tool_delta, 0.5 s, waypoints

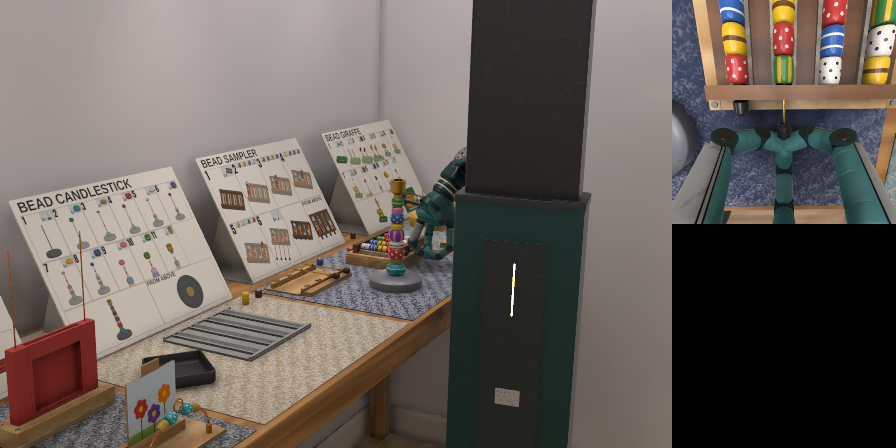R 218 539 1979, -15 99 9, 86 8 51, 0, tips 0 -6 137, 6 4 136, -6 3 137. Base. Camera 560, 0 23 97, 100 -1 0

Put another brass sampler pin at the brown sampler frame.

R521488498500500500509t500516487i482489482m520488479 B500500500
